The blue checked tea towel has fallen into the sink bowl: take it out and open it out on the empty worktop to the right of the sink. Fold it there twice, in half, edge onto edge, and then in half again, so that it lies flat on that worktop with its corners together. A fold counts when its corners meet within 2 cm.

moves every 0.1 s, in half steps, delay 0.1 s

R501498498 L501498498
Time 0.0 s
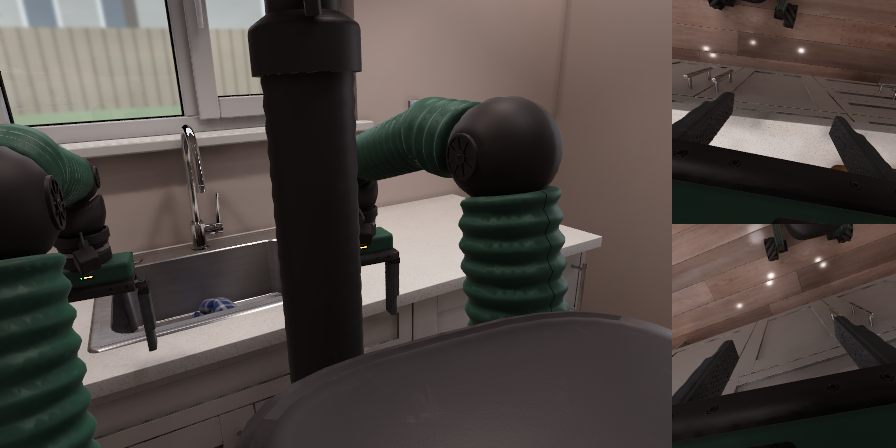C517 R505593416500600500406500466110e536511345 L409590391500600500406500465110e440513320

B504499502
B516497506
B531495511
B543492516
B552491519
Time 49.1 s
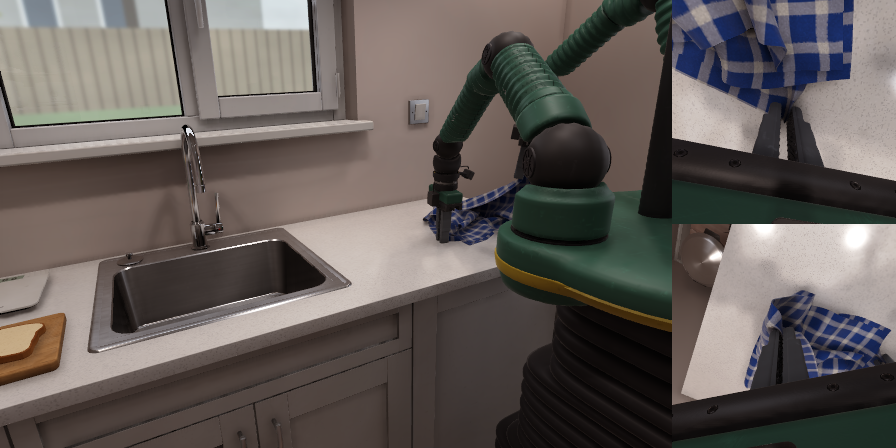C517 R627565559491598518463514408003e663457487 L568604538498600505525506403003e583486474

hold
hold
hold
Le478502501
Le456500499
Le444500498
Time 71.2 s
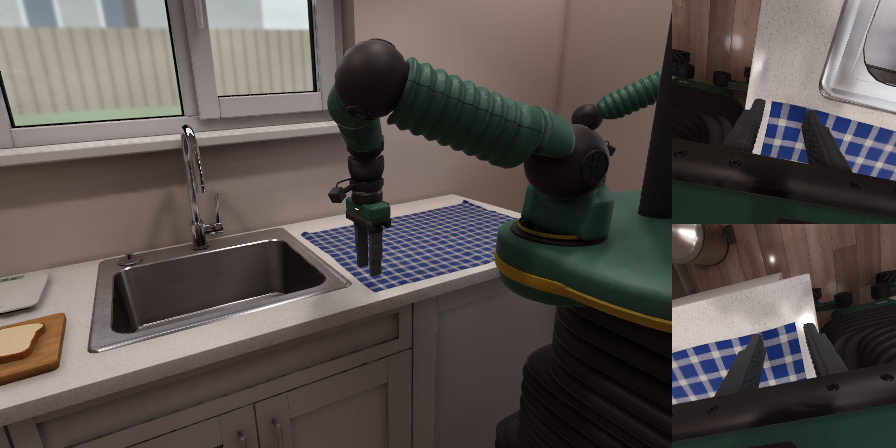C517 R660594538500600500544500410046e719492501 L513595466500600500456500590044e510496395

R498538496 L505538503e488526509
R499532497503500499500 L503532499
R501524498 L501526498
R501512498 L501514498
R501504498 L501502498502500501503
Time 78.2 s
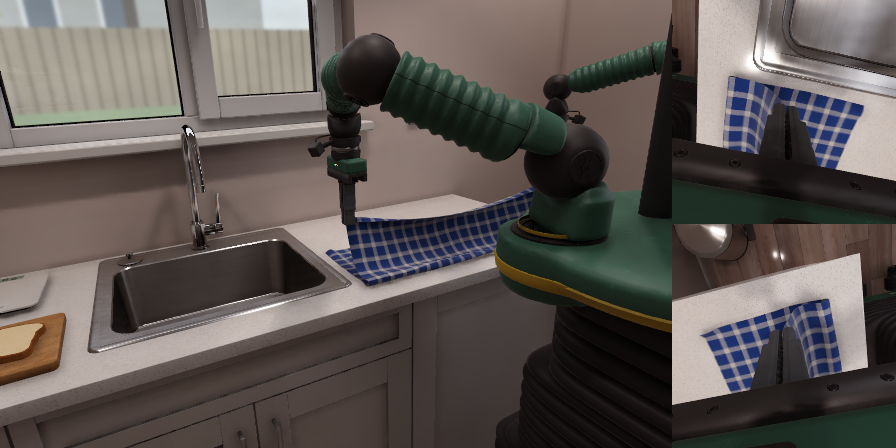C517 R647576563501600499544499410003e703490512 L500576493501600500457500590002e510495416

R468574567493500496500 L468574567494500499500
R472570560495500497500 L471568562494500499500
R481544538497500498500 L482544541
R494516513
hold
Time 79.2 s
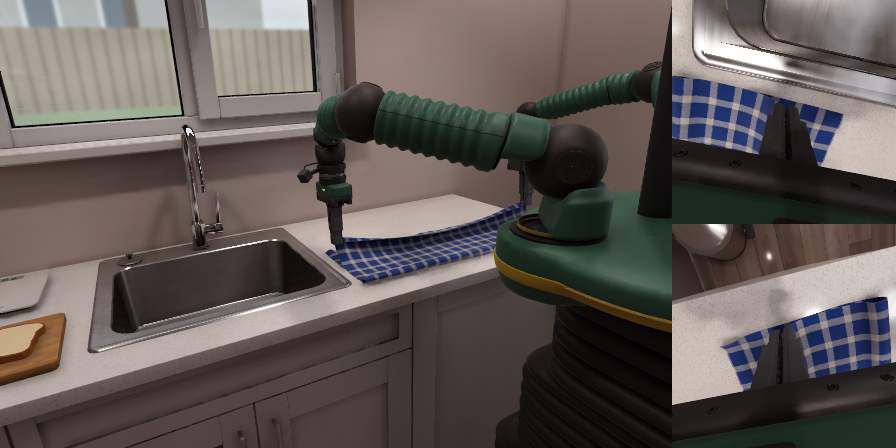C517 R641590575503600494543494410003e691503523 L494590506502600495457505590002e510507433

L500500500
hold
hold
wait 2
R496508510498500499500 L496508510497500498500
R492520521497500498500 L491520523495500497500
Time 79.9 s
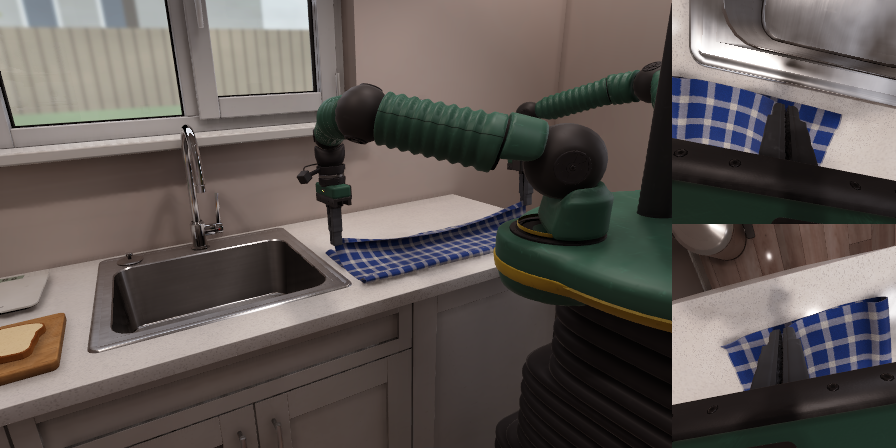C517 R641590575503600494543494410003e690504523 L494591506502600495457505590002e511508435

R488528528495500497500 L487528529495500497500
R487528529495500497500 L487528529494500499500
R490524524 L490524524
R490520520498500499500 L493520519
R491518518 L491516518
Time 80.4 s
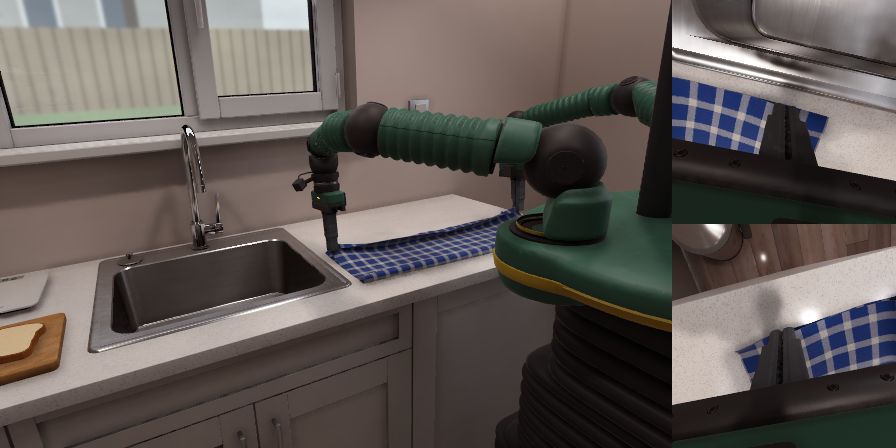C517 R638598582505599490543489410003e679513527 L491598513505599491458511590002e515517448

R492516516500500500538 L492516516500500500538
R495510511 L494510510
hold
hold
hold
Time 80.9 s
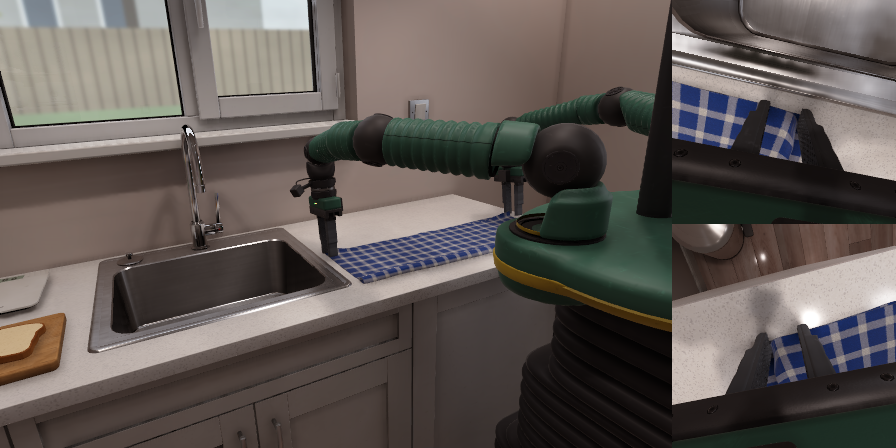C517 R636601586505599489543488411041e675516528 L489602517505599490458511590040e518520452

L502496497
hold
hold
hold
hold
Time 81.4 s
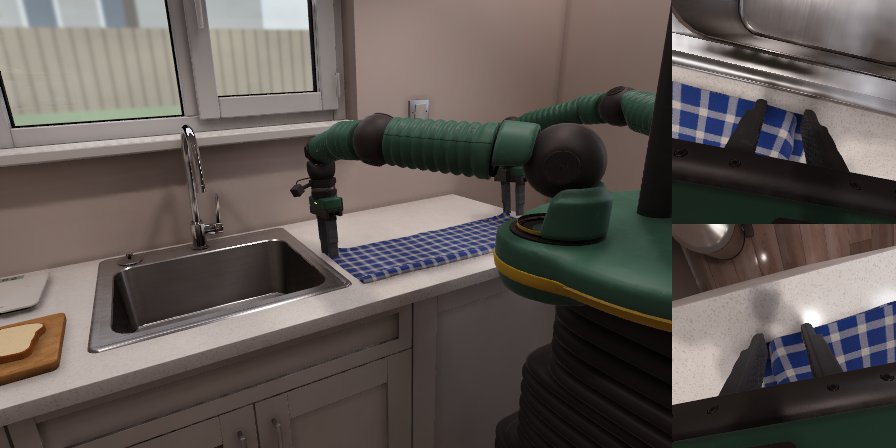C517 R636601586505599490543488411041e675516528 L489601517505599490458511590040e518520452

L503492495
L503492495
hold
hold
R501498498502500501500 L501498498502500501500
R501502503508500503500 L498504503507500504500
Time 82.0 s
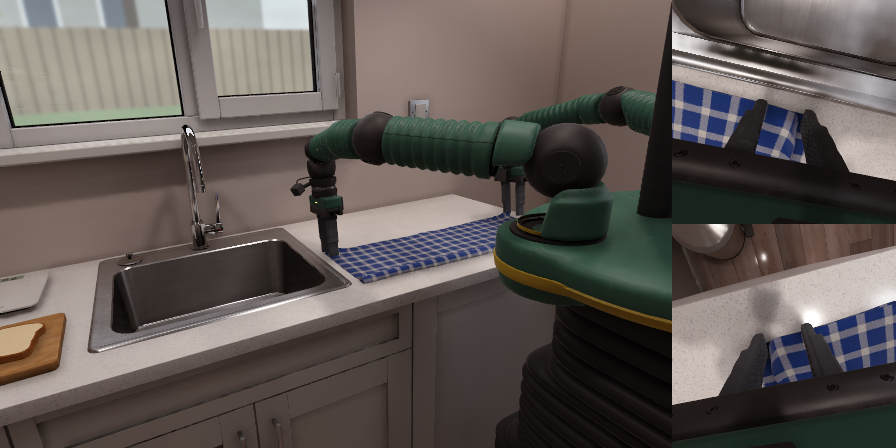C517 R636601586505599490543489411041e675516528 L489601516505599491458510590040e517519451

R499508506513500506500e528502496 L496508510513500506500
R498510503511500505500 L499510506511500505500
R498510499507500504491 L501510503508500503493
R499506502 L499506502
R497502505500500500490 L500502504500500500490
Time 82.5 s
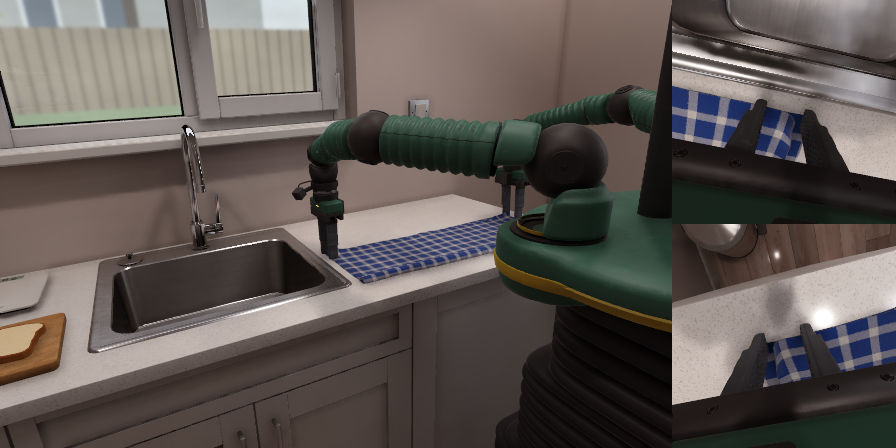C517 R636603587502600497543497410032e680516528 L489603518501600498457502590034e515519447

R496502507 L499502506498500499493
R496502507498500499500 L499502506
hold
R499502502
hold
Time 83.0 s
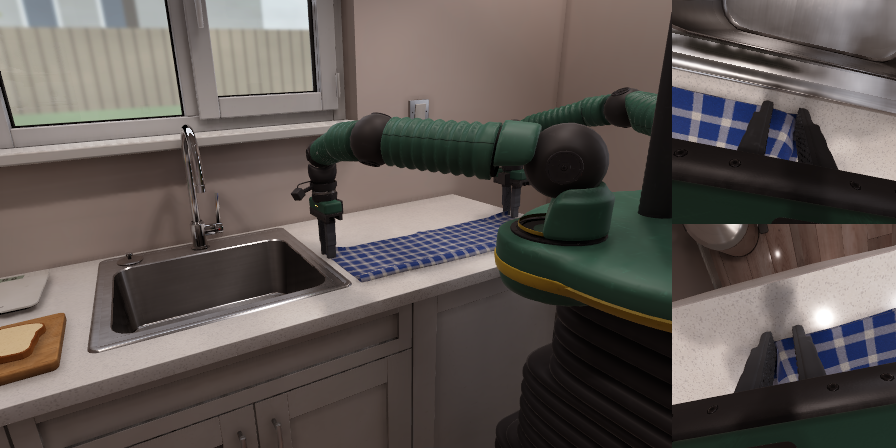C517 R635603588502600497543496410022e677517528 L488603519502600497457503590027e516520450

hold
hold
R500496500 L501494503
R500490500 L500488504
R501488498 L501488503
hold
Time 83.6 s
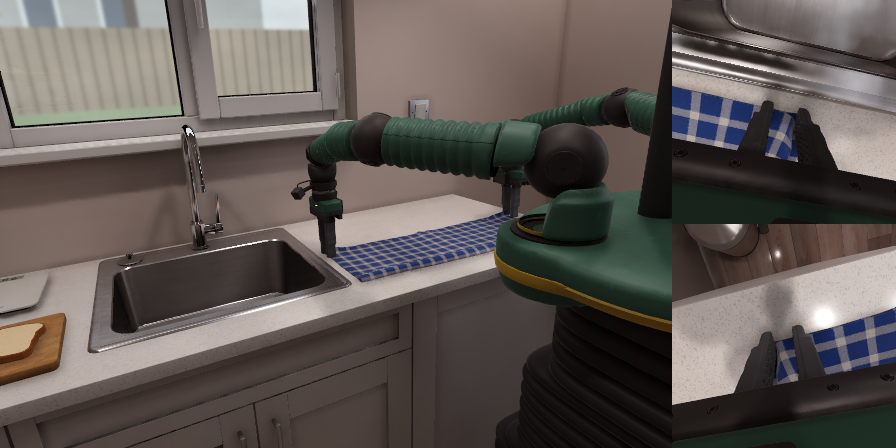C517 R635603589502600497543496410022e677516528 L488603520502600497457503590026e517519450

hold
hold
R501498498
hold
R501498498500500500488
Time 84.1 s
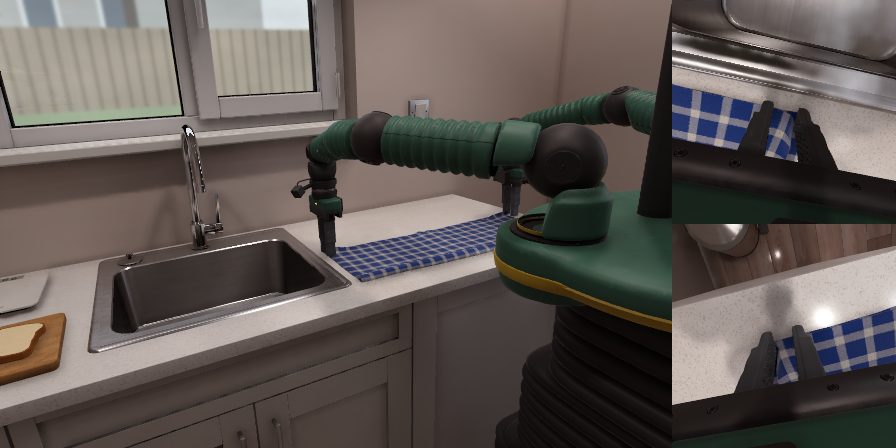C517 R635602589502600497543496410022e678516528 L488602520502600497457503590026e517519450

R500498500
R499498502500500500479
R498498503
R498496503
R500494500
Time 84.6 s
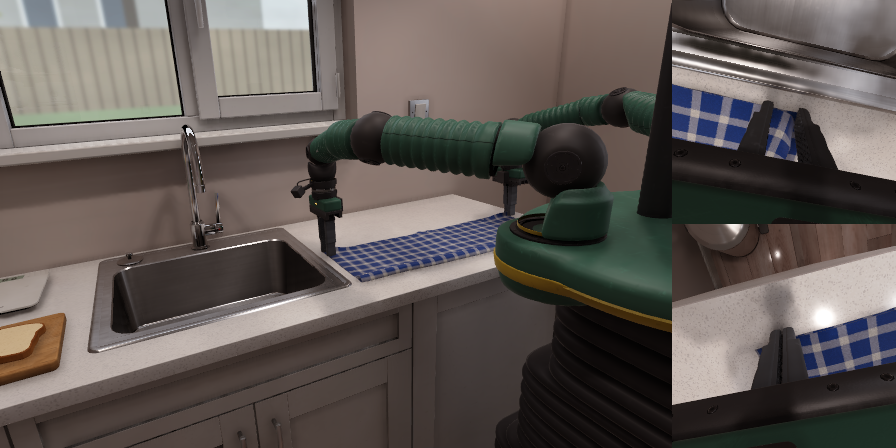C517 R634602590502600496543496410002e676517528 L488602520502600497457503590026e517519450

R499492502
R496488507
R493490512
R493498515
R495502511
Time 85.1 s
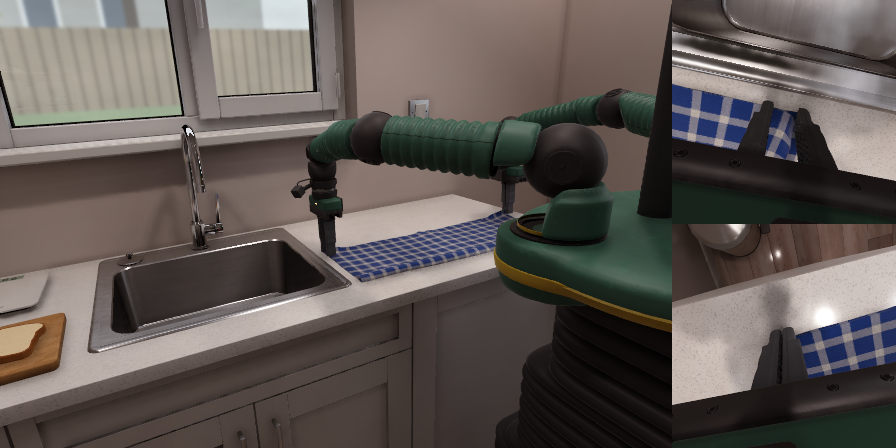C517 R633601592502600496543496410002e672518529 L488602520502600497457503590026e517519450

hold
R500498500
hold
hold
hold
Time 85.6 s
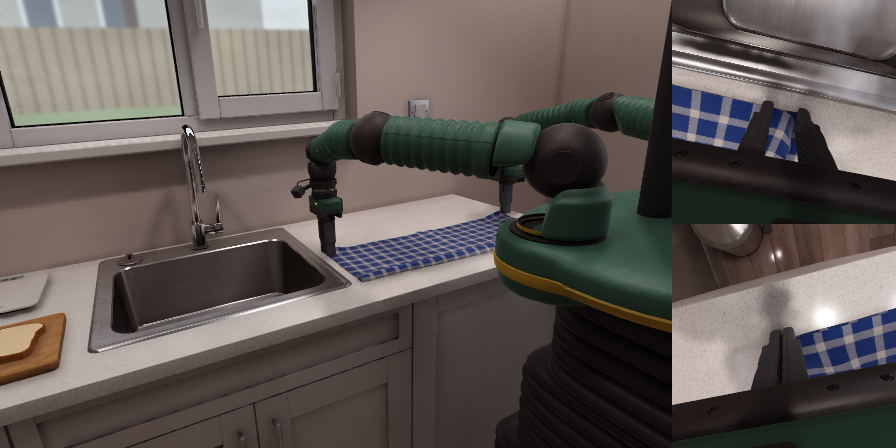C517 R632602593502600496543496410002e670519529 L488602520502600497457503590026e517519450

R500498500502500501520 L500498504502500501500
R498500503505500503500 L496500510503500502500
R496502510510500504500 L494500517508500505500e501510503
R496504514513500506500 L490500524513500506500e499510502
R494502517512500507500 L488498528513500506500e503512507
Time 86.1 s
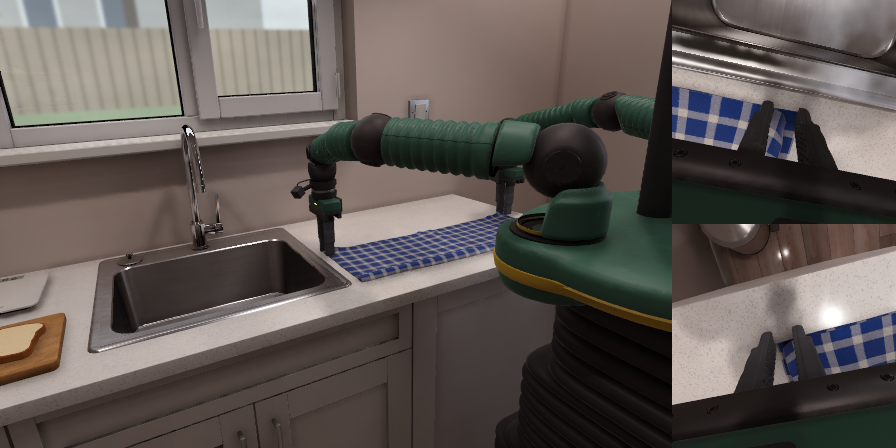C517 R631603596500600502543502410022e673518529 L486603524499600502457497590026e517520450

R491498518510500506500 L487496529510500506500
R490496520510500504500 L485494531508500505500
R490490520510500504500 L487492529510500504500
R493472515508500505500 L492474521511500505500
R496452507510500506500 L494450510510500506500
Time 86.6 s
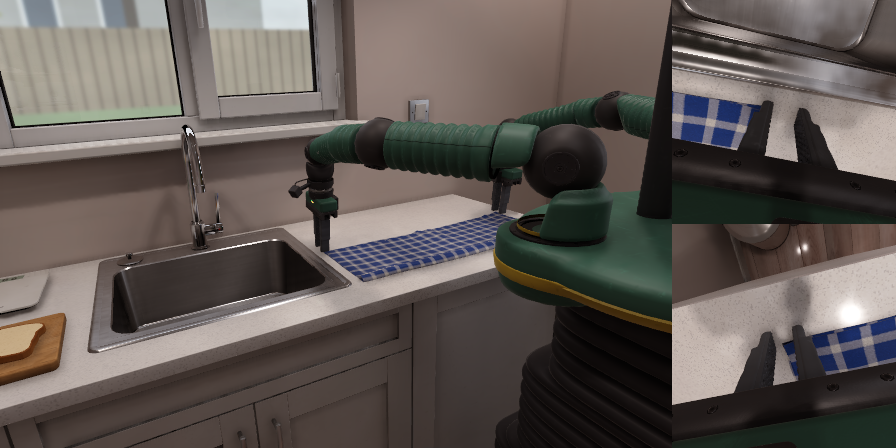C517 R629601601495599510543511411022e674517528 L483601532495599511458488590026e518521453

R499434502511500505500 L498432503510500506500
R500430500510500504500e519466493 L502430501510500504500
R501454498505500503500 L501454498506500501500
R501482498
R500498500
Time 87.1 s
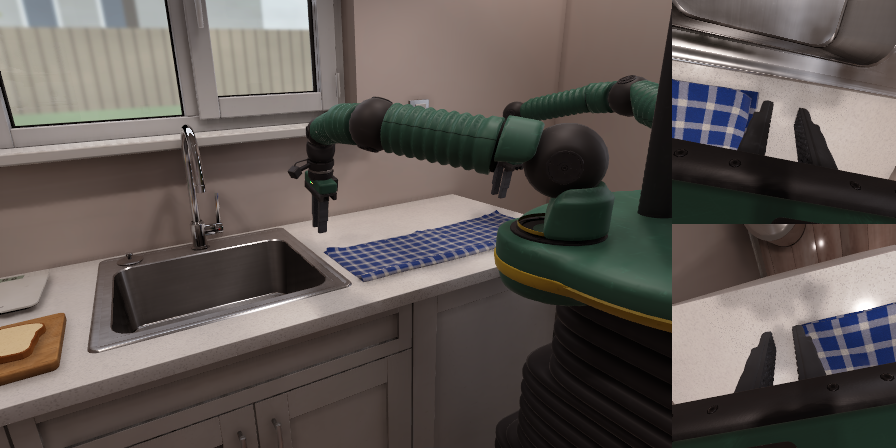C517 R629589601492598517543518411022e679510527 L482589532492598517458481589026e516513448

hold
hold
hold
R494490468499514502500 L527492502501484498500e502500504
R486486439498528503500 L553490509500470496500
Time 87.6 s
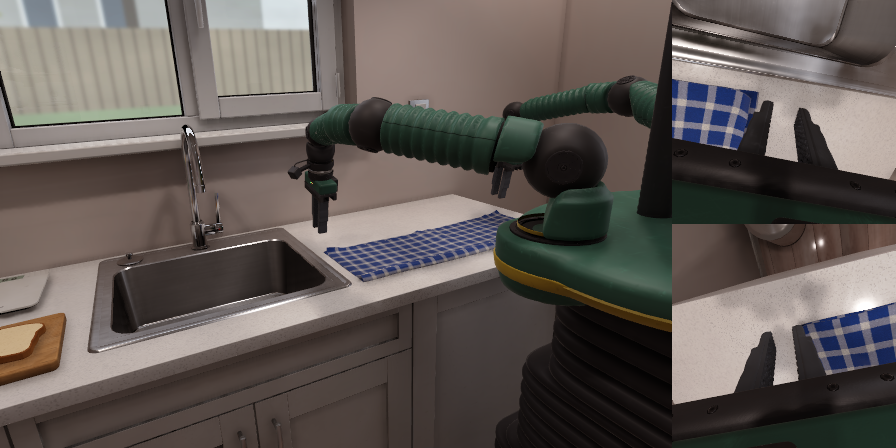C517 R628589600493598517540518410022e680509526 L484589533492598517454481587026e516513448

R484484424497534505500 L566488511499464494500
R485486422495534504500 L567486509499462494500
R484486424495532504500 L567488509500462493500
R481486425495532504500e511468486 L566488511500462493500
R481486425494534506500 L565490512500462493500e516492517
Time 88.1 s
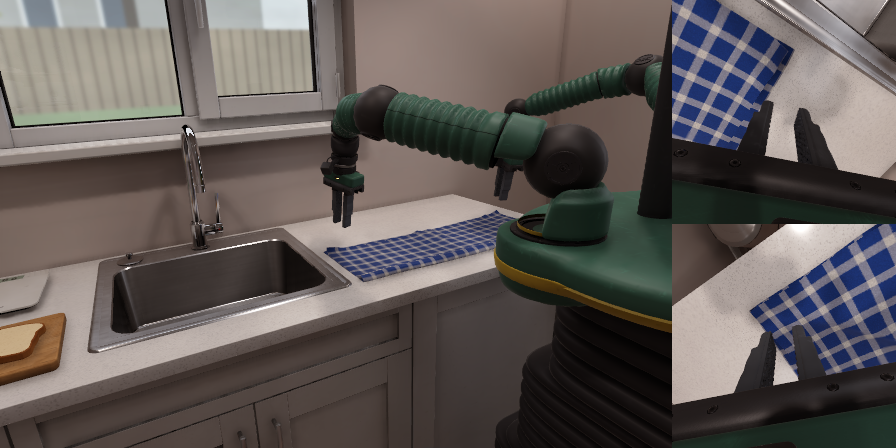C517 R623586581494598516511517402022e686497522 L501587536492599514427485567026e519507450

R482486423494534506500 L566490511500462493500
R482484423495532504500 L566490511500462493500
R482484423493532503500 L565488510500462493500
R481486425493532503500 L566488511500464493500
R480486426494532506500 L565488512500464493500
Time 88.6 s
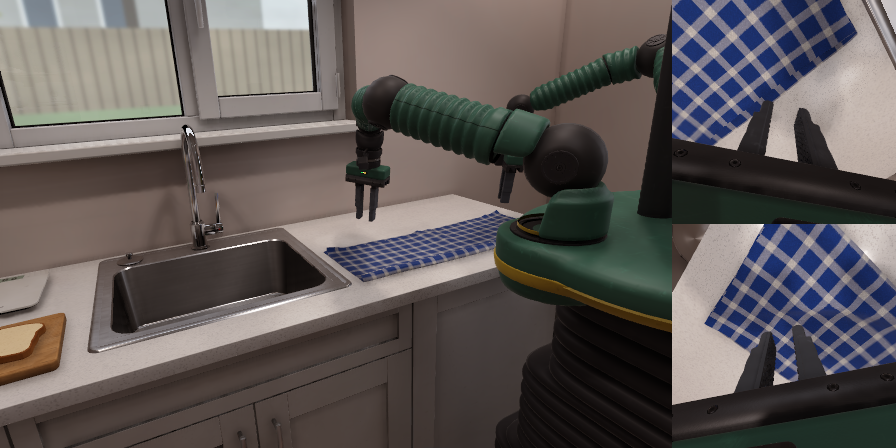C517 R618583561495599514480513403022e686486516 L518585540494599511408490538026e524503455

R478488425494534506500e491472485 L565490512499464494500e524498526
R473490427495534504503e484476488 L565492512499462494503e525502527
R463496430495534504500e471482494 L566498515499462494500e529504532
R451502434494536506503e460486496 L564502518498464496504e536508537
R445508437494536506500e450492502 L562506522496466495500
